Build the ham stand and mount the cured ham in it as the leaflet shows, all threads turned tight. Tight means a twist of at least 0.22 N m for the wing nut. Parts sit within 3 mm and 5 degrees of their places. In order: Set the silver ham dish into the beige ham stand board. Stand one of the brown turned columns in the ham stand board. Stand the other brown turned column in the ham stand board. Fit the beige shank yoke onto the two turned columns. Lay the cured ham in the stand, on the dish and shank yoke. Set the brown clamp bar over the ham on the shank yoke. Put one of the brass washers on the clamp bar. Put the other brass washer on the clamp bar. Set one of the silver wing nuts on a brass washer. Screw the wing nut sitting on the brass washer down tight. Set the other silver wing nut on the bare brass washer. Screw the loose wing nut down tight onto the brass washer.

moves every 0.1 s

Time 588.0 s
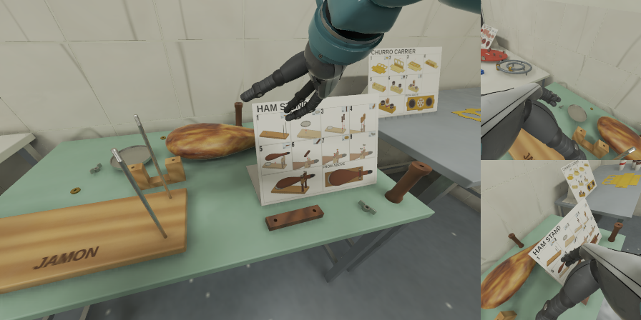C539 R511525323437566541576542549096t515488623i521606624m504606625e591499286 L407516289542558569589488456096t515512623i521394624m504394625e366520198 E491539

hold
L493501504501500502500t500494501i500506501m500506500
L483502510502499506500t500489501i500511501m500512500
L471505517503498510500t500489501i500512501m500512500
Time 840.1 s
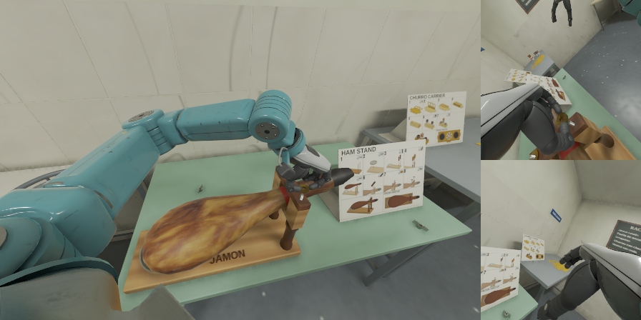C537 R644556278526577559572444541090t515494624i521599625m504599625e592597215 L537574319500600502402501480011t517472607i518436608m506456567e445544335 E533537

L501500499
hold
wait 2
L500501500
L500504500
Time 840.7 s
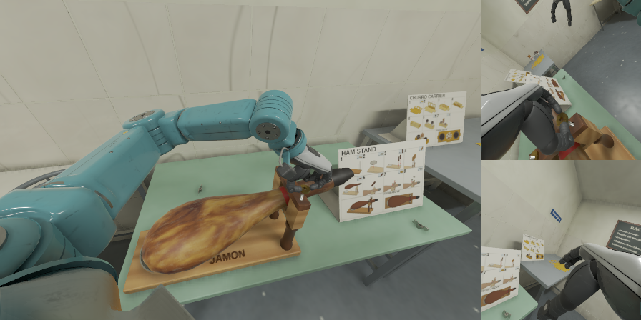C537 R644556278526577559572444541090t515494624i521599625m504599625e592597215 L537574318500600502402501481011t517472607i518436608m506456567e446544335 E533537

L500506501
L500506501500500499500
L500506501499500499500
L500506500
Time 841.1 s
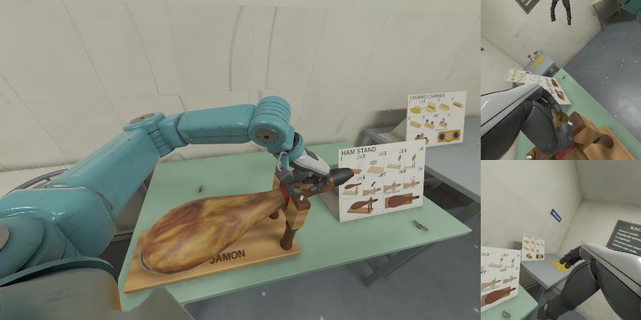C537 R644556278526577559572444541090t515494624i521599625m504599625e592597215 L537577319501600502402501481011t517472607i518436608m506456567e445546335 E533537

L500505500
L500504500
L500504500
L500504500
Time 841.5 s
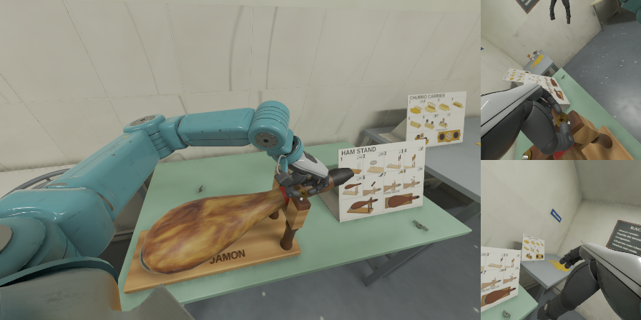C537 R644556278526577559572444541090t515494624i521599625m504599625e592597215 L537579319501600501402501481011t517472607i518436608m506456567e445547335 E533537

L500505500
L500505500
L499506500
L499506500
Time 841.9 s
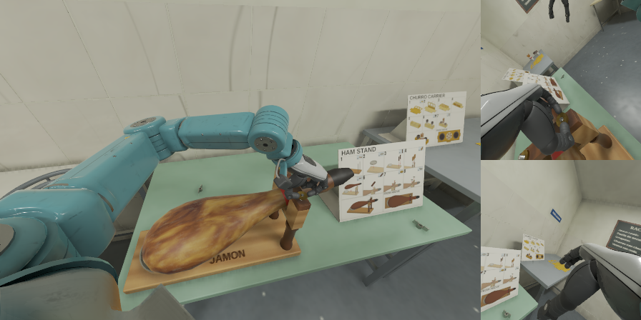C537 R644556278526577559572444541090t515494624i521599625m504599625e592597215 L537581319501600501402501481011t517472607i518436608m506456567e444548335 E533537

L500506500
L500505500
hold
hold
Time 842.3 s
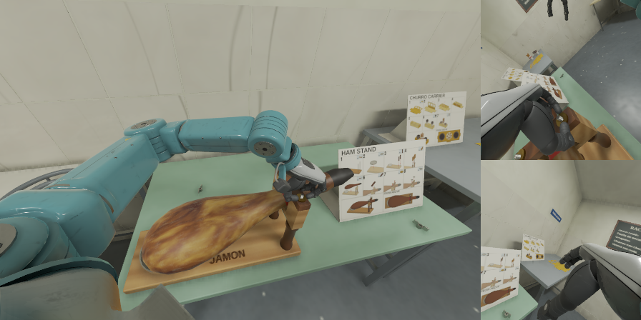C537 R644556278526577559572444541090t515494624i521599625m504599625e592597215 L537583319501600501402501481011t517472607i518436608m506456567e444549335 E533537

Li500503499m500500501
Lt500499499i500502499
Lt500501500i501500500m500500499
Li500499500m500500499
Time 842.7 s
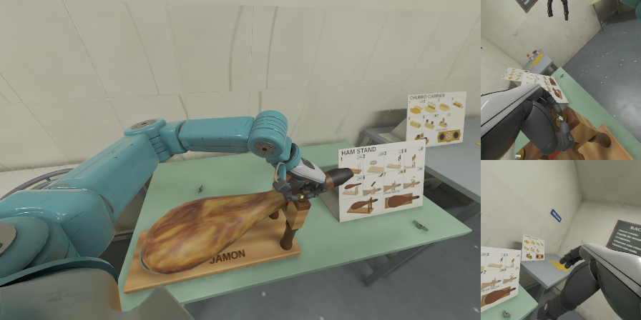C537 R644556278526577559572444541090t515494624i521599625m504599625e592597215 L537583319501600501402501481011t517472607i518436608m506456568e444549335 E533537

Lt500502500i500498500
Lt499503500i499497500
Lt499507500i499492500m500500503
Li499492499m500500505
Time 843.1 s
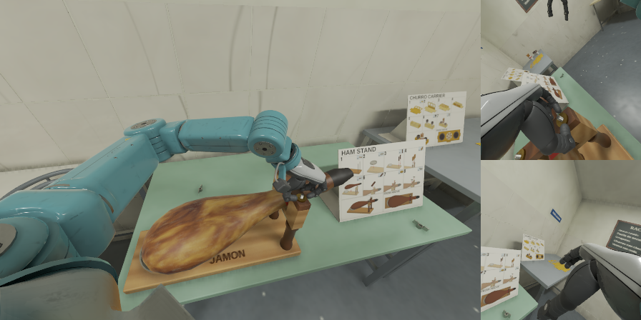C537 R644556278526577559572444541090t515494624i521599625m504599625e592597215 L537583319501600501402501481017t517476607i518432608m506457567e444549335 E533537

Lt500504500m500500506
Li499498500
Lm500500503
L500492500
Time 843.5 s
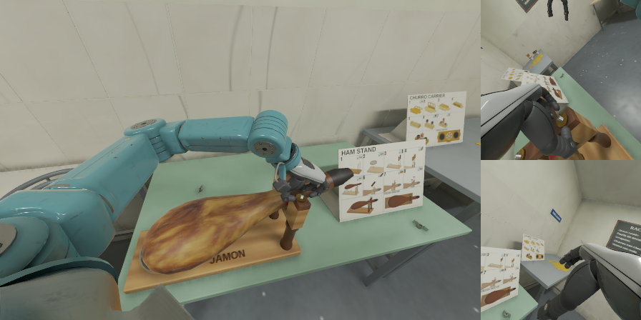C537 R644556278526577559572444541090t515494624i521599625m504599625e592597215 L537583319501600501402501481023t517480607i516427608m506457573e444549335 E533537

L500479499e501486502
L500469499
L500467499
L500476500
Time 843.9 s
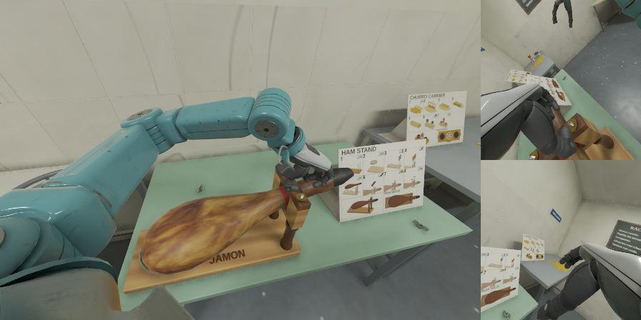C537 R644555278526577559572444541090t515494624i521599625m504599625e593596215 L537572318501600501402501481023t517480607i516427608m506457574e445542335 E533537

L500489500
hold
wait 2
Lt500500501i500498502
Lt501505509i499491511
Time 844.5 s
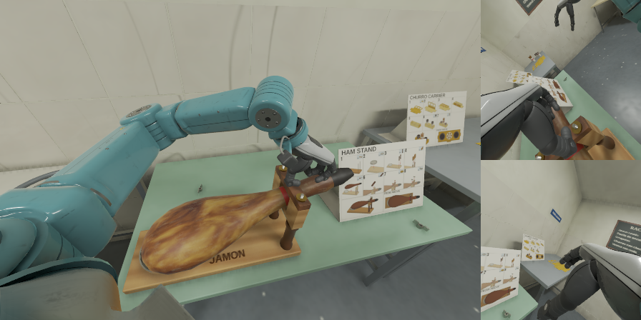C537 R644555278526577559572444541090t515494624i521599625m504599625e593596215 L537569318501600501402501481024t517480607i516426608m506457574e446541336 E533537

Lt502516516i498479516
Lt500526515i499473513
Lt498526508i500479505
Lt498517501
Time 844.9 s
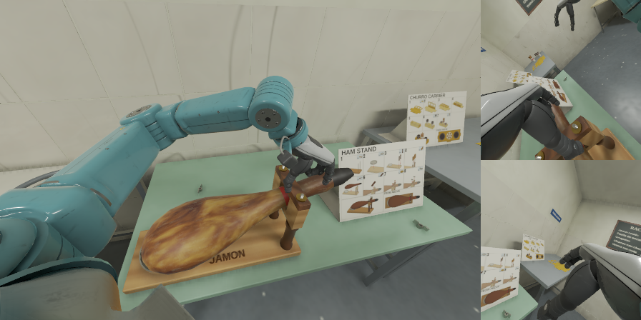C537 R644555278526577559572444541090t515494624i521599625m504599625e593596215 L537569318501600501402501481056t518500624i514400625m506457574e446541336 E533537

Lt498508499i501497499
hold
hold
L492497512498501499500t500492501i500505501
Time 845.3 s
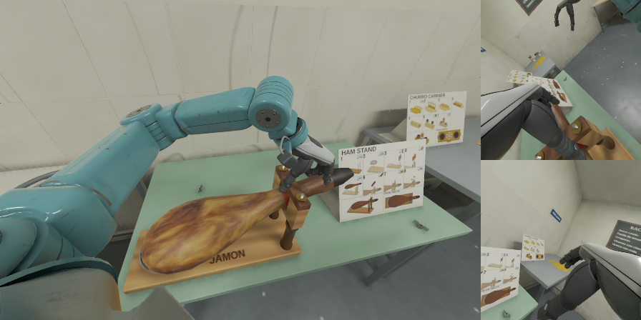C537 R644555278526577559572444541090t515494624i521599625m504599625e593596215 L537569318501600501402501481070t515512623i516397625m506457574e446541336 E533537

L484493525496501499500t500489501i500509500
L477491537494500500500t500487501i500511500
L473490543493500500500t500488500
L470490547493501500500t500488500i500508499
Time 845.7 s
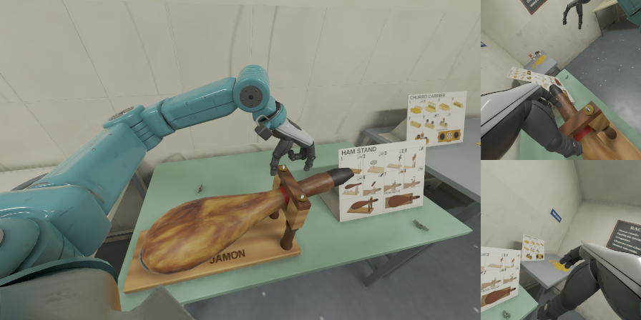C537 R644555278526577559572444541090t515494624i521599625m504599625e593596215 L528565332502600494402500481050t515498624i516410625m506457574e435542335 E533537

L469490548494501500500t500487500i500512500
L467495546494500500500t500487500i500513500e481499496
L465503544495500500500t500489500i500513500e480499495
L463512540497499500500t500501500i500502500e480504494
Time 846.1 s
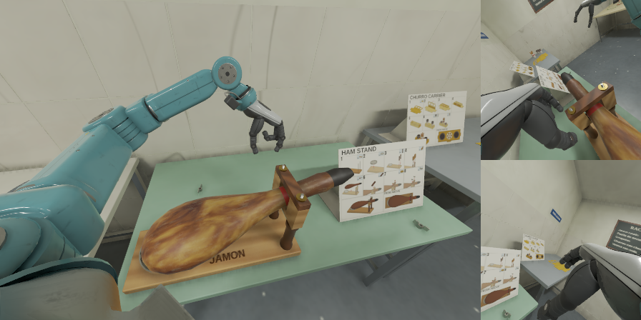C537 R644555278526577559572445541090t515494624i521599625m504599625e593596215 L514563351502599485402499482028t515483624i516423625m506457574e427542333 E533537

L461520535498498501500t500497499i500505499m500500498
L462529529500498501500t500499500i500502500m499500500
L463535524502497501500t500496500m500500501
L464538519503497501500t500500501i500499500m500500501
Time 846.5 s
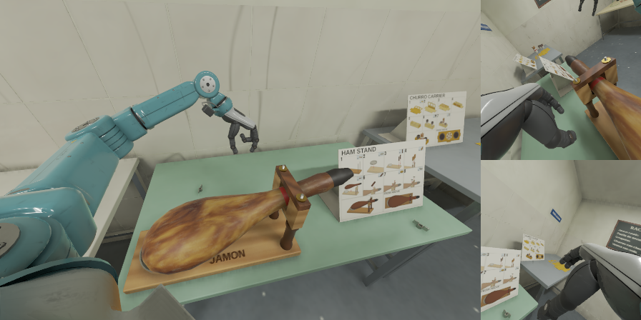C537 R644556278526577559572445541090t515494624i521599625m504599625e593597215 L501573363502599483402499480025t515482624i516427625m506457573e417546330 E533537

L464539517504497501500t500496500i500504500m500500499
L464540517504497501500t500498500i500501500m500499500
L464540517503497501500t500496499i500502500
L465540516503497501500t500499500i500499500m500500501
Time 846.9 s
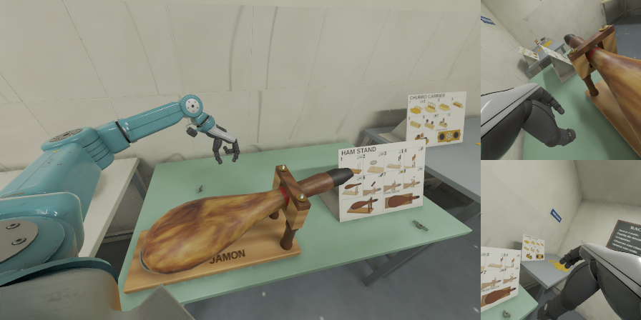C537 R644556278526577559572445541090t515494624i521599625m504599625e593597215 L484592371502599489403499475021t515479624i516428625m506456574e408550324 E533537

L465541517503497501500
L464541517504497501500
L464540517504497501500
L464540517503497501500e494503495
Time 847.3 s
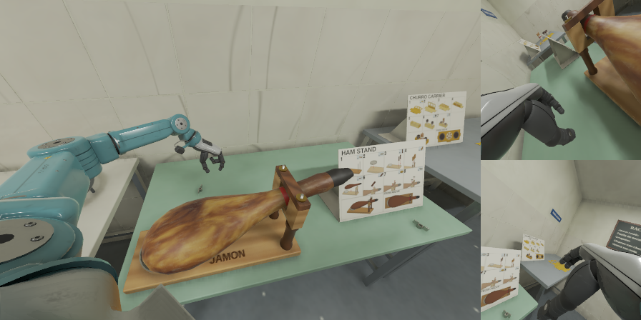C537 R644556278526577559572444541090t515494624i521599625m504599625e593597215 L468609379501600494404499471021t515478624i516428625m506457574e403553320 E533537

L465540516503497501500e497506497
L465540517504496501500
L467539515503497501500
L474530512503498500500
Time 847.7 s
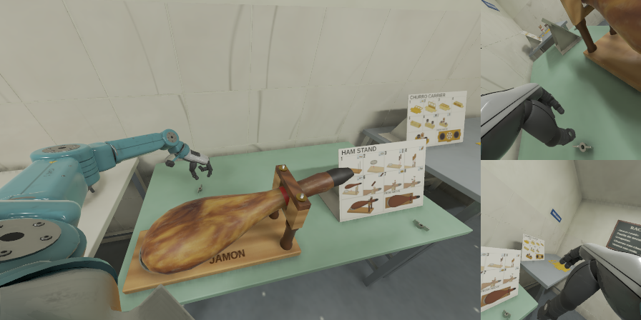C537 R644555278526577559572444541090t515494624i521599625m504599625e593596215 L454625386500600498406499466021t515478624i516428625m506457574e403557319 E533537

L482521509502498500500
L488513506
L493508503
L496504502501500501500
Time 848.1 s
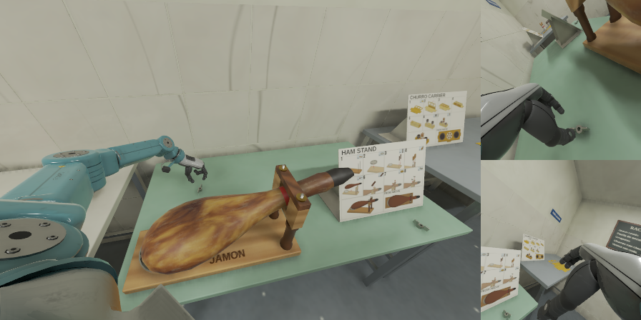C537 R644555278526577559572444541090t515494624i521599625m504599625e593596215 L448632389500600499406500465021t515478624i516428625m506457574e404560320 E533537

L499502501
hold
hold
hold
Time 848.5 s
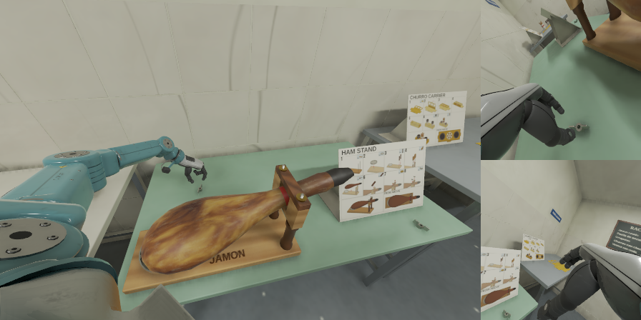C537 R644555278526577559572444541090t515494624i521599625m504599625e593596215 L448632389500600500406500465021t515478624i516428625m506457574e404560320 E533537

L500513500
L500525500
L500530500
L500526500
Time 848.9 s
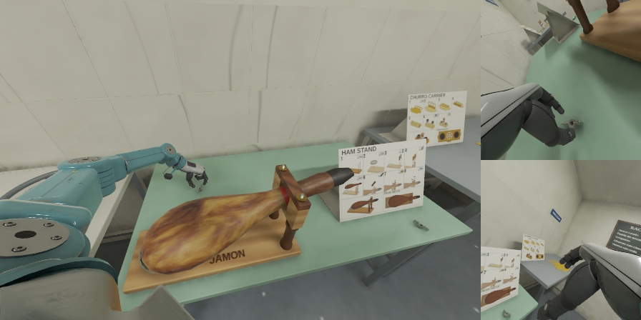C537 R644555278526577559572445541090t515494624i521599625m504599625e593596215 L448640389500600500406500465021t515478624i516428625m506457574e408565320 E533537

L500521500500499500500
L500516501
hold
L500503500
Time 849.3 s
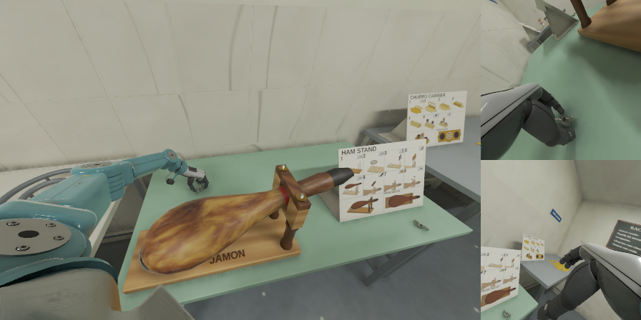C537 R644555278526577559572444541090t515494624i521599625m504599625e593596215 L448647389500600500407500464021t515478624i516428625m506457574e412569321 E533537

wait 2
Lt500495500i500504500
hold
Lt500495500
Lt499495500i499504500
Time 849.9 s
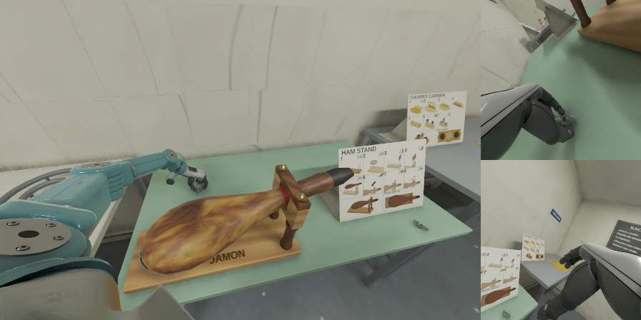C537 R644555278526577559572444541090t515494624i521599625m504599625e593596215 L448647389500600500407500464015t515474624i516431625m506457574e412569321 E533537

Li499504500
Lt500496500i500504500
Lt500496500i500505500
Lt500496500i500505500
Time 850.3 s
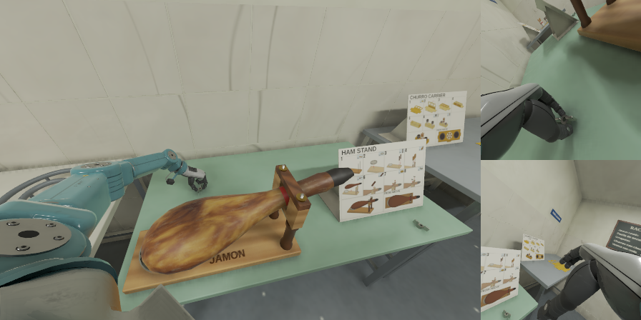C537 R644555278526577559572444541090t515494624i521599625m504599625e593596215 L448647389500600500407500464008t515469624i515435625m506457574e411569321 E533537

Lt500495500i500505500
Lt500495500i500505500
Lt501497499i501504499
Lt501491497i502509497m500500497
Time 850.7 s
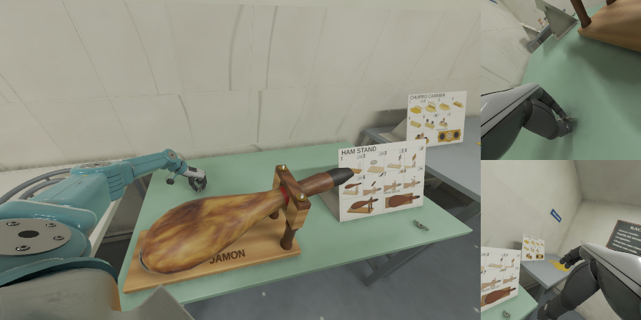C537 R644555278526577559572444541090t515494624i521599625m504599625e593596215 L448647389500600500407500464004t515467625i515438626m506457574e411569321 E533537

Lt502486494i503515494
Lt501484494m500500497
Lt501484495i502515495m500500497
Lm500500497
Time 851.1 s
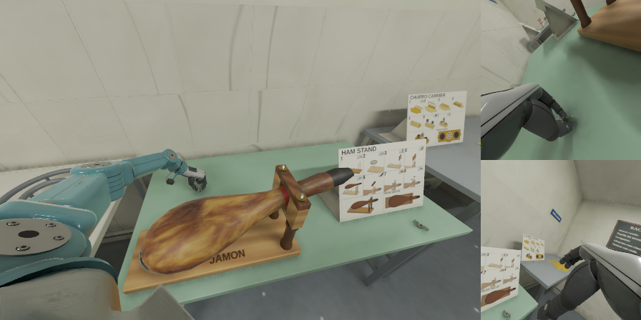C537 R644555278526577559572444541090t515494624i521599625m504599625e593596215 L448647389500600500407500464003t515466624i516440625m506456571e411569321 E533537

L500495500m500500497
L500487500m500500497
L500479500
L500475500m500500497
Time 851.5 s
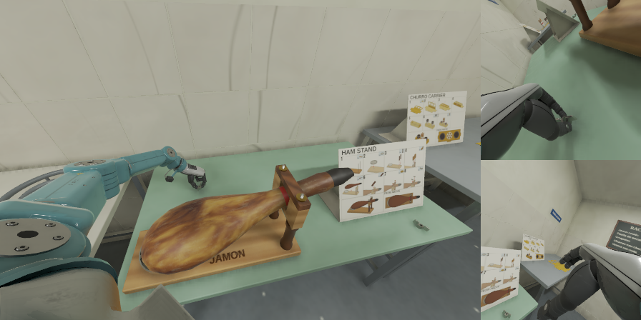C537 R644555278526577559572444541090t515494624i521599625m504599625e593596215 L448643389500600500407500464003t515465624i516439625m506456567e409566320 E533537

L500474500500501500500
L500475500m500500497e491484500
L500482500
L500491500
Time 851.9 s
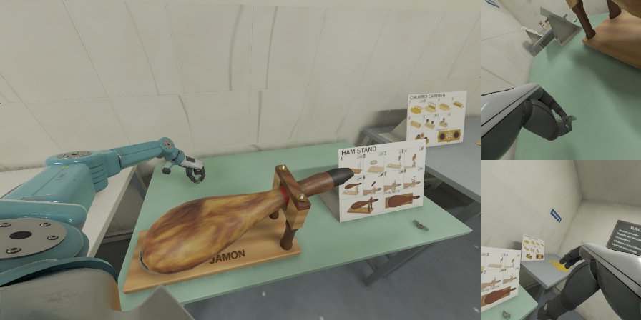C537 R644555278526577559572444541090t515494624i521599625m504599625e593596215 L448634389500600500406500465003t515465624i516439625m506456565e405561320 E533537

Lt502485495m500499498
hold
hold
L500487500
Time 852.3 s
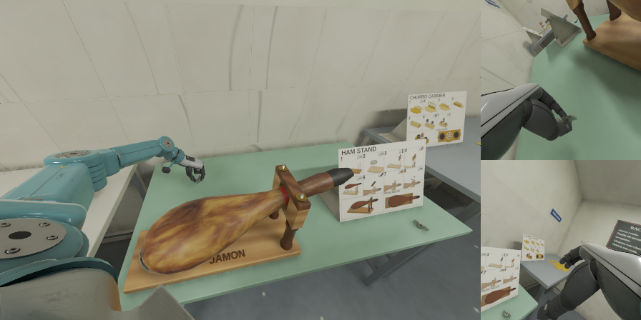C537 R644555278526577559572445541090t515494624i521599625m504599625e593596215 L448632389500600500406500465003t515465624i516439625m506455562e405560320 E533537

L500472500
L500457500
L501450500
L500446501
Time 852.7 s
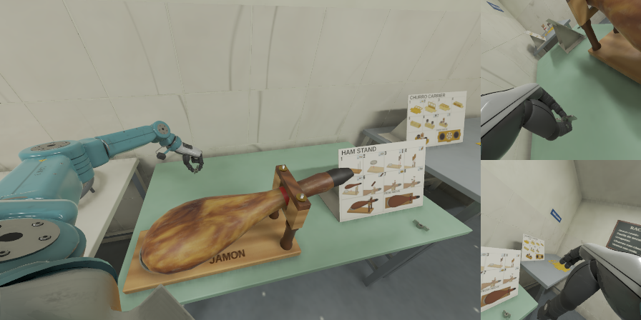C537 R644555278526577559572444541090t515494624i521599625m504599625e593596215 L448614389500600500406500465003t516465624i516439625m506455562e400554318 E533537

L500448500
L500459500
L500472500
L500482500
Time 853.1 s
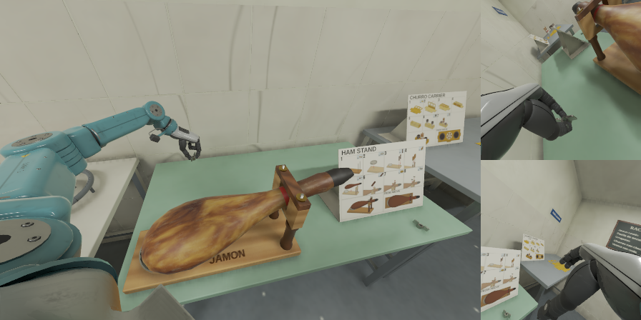C537 R644555278526577559572444541090t515494624i521599625m504599625e593596215 L448599389500600500406500465003t516465624i516439625m506455562e398549318 E533537

L500489500
L500494500
L500497500
hold
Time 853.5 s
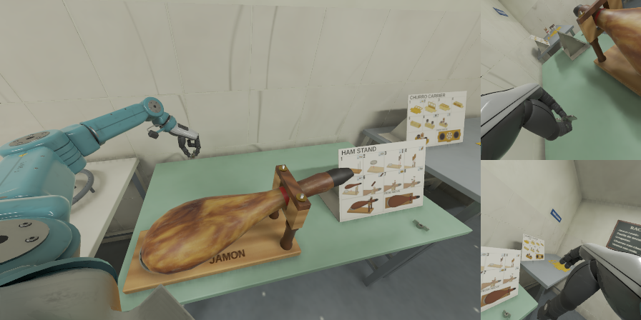C537 R644555278526577559572444541090t515494624i521599625m504599625e593596215 L448596389500600500406500465003t516465624i516439625m506455562e398548318 E533537

hold
hold
L512496494500497500500
L526492488500495500500
L537488482500493500500
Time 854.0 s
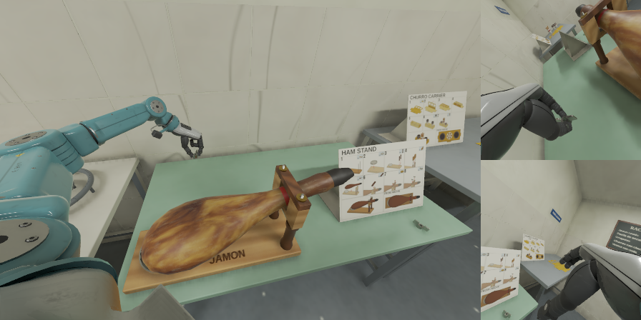C537 R644555278526577559572444541090t515494624i521599625m504599625e593596215 L453594387500600500408500461003t516465624i516439625m506455562e397547317 E533537

L543486479500491500500
L547485477500490499500e502496502
L549485476500490499500e507496506
L549485476500490499500
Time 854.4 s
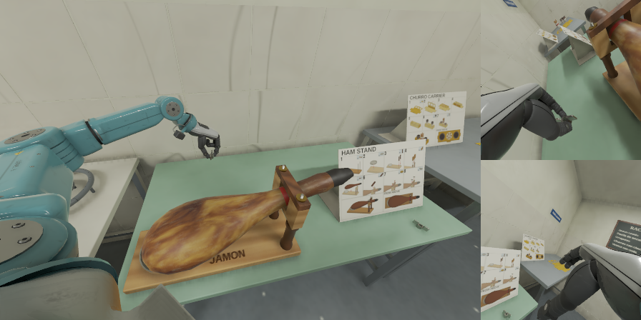C537 R644556278526577559572444541090t515494624i521599625m504599625e593596215 L469589379500600500413500451003t516465624i516439625m506455562e398546318 E533537

L549485476499490499500
L548485476499490499500
L548485476500489500500
L548484476500489500500
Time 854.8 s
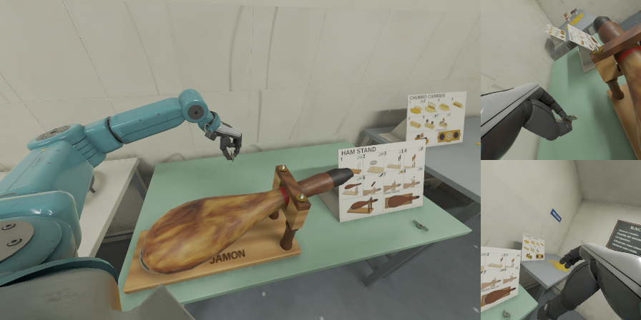C537 R644556278526577559572445541090t515494624i521599625m504599625e592597215 L492582367500600500422500437003t516465624i516439625m506455562e407548324 E533537

L549484476500490499500
L549485477500490499500e542498519
L548486476500490500500e548494518
L548485476500490500500
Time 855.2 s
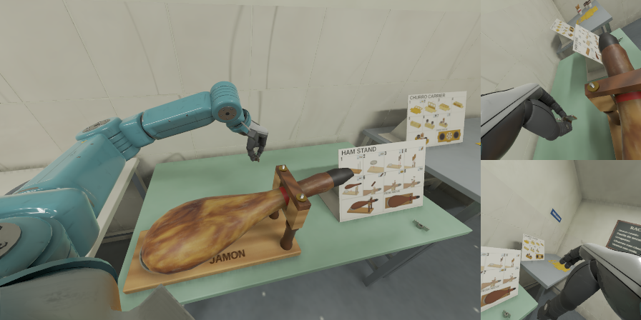C537 R644555278526577559572444541090t515494624i521599625m504599625e593596215 L512576357501600500432500426003t516465624i516439625m506455562e425547332 E533537

L546485477500491500500
L536488482500492500500
L525492488500495500500
L515496493500497500500
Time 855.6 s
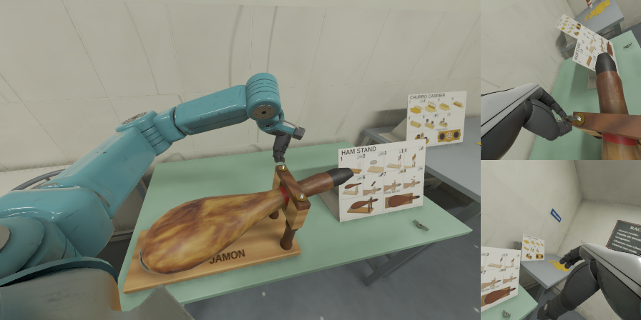C537 R644555278526577559572444541090t515494624i521599625m504599625e593596215 L528570349500600500441500419003t516465624i516439625m506455562e443545335 E533537

L509497495500498500500
L505498497
L503499499
hold
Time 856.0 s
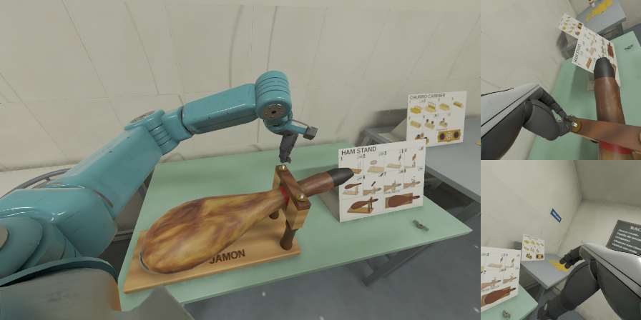C537 R644555278526577559572444541090t515494624i521599625m504599625e593596215 L531570348500600500443500418003t516465624i516439625m506455562e447544335 E533537

hold
hold
L500501500
L500503500
L500505500
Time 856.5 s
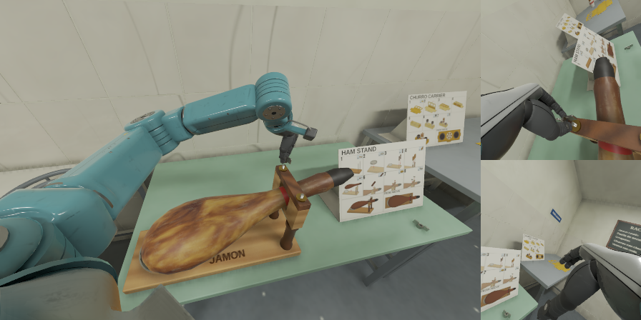C537 R644555278526577559572444541090t515494624i521599625m504599625e593596215 L531570348500600500443500418003t516465624i516439625m506455562e447544335 E533537

L500506500499499499500
L500506501
L500506501500500500500
L500506500
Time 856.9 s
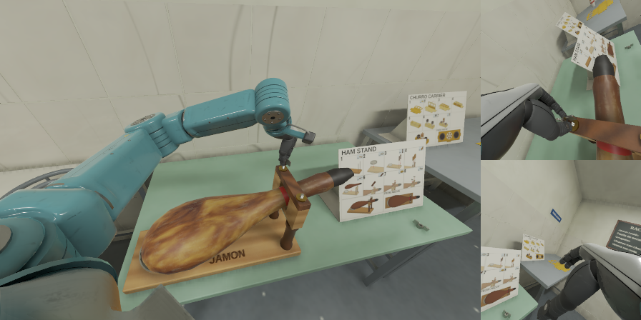C537 R644555278526577559572444541090t515494624i521599625m504599625e593596215 L531573348501600499443500418003t516465624i516439625m506455562e446546335 E533537

L500505500
L500504500
L500504500
L500505500
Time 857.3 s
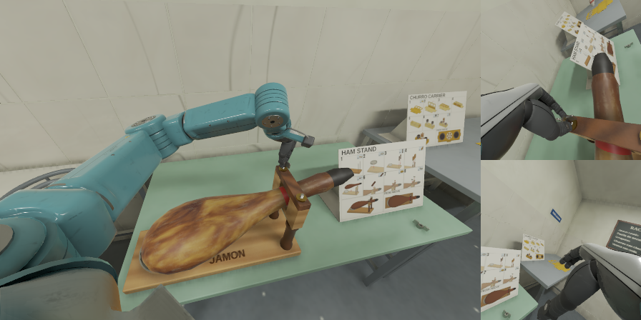C537 R644555278526577559572444541090t515494624i521599625m504599625e593596215 L531575348501600500443500418003t516465624i516439625m506455562e446547335 E533537

L500506500
L500505500
L500503500
L500500500
hold
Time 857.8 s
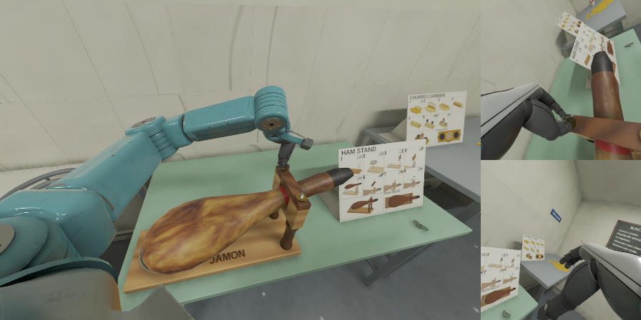C537 R644555278526577559572444541090t515494624i521599625m504599625e593596215 L531576348501600500443500418003t516466624i516439625m506455562e445548335 E533537

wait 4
L501500500t501491497i501510497
Lt500498500i500502500
Lt500501500i500499500
Lt500501500i500498500
Lt500502500i500498500
Lt500502500i500497500
Lt500508500i500493500m500501503
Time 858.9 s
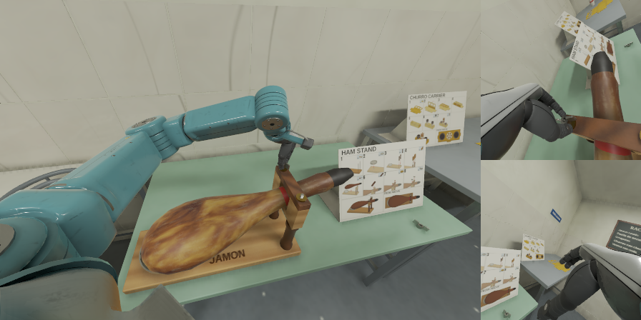C537 R644555278526577559572444541090t515494624i521599625m504599625e593596215 L531576348501600500443500418009t515469625i516436626m506455562e446548335 E533537

Lt500512500i500488500m500501504
Lt500514500i499487500m500501508
Lm500501507
Lm500500506
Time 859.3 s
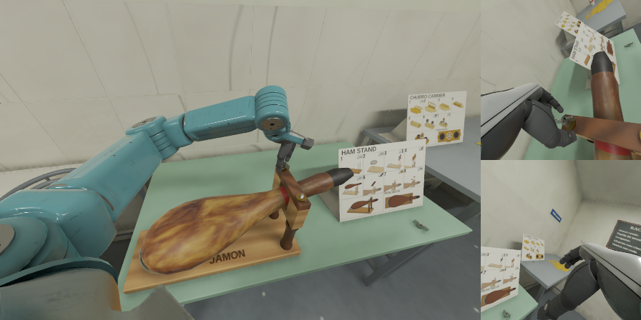C537 R644555278526577559572444541090t515494624i521599625m504599625e593596215 L531576348501600500443500418027t515482625i515423626m506457570e446548335 E533537

Lm500500504
hold
Lt500501500m500500502
L503499496
L512496487500498500500
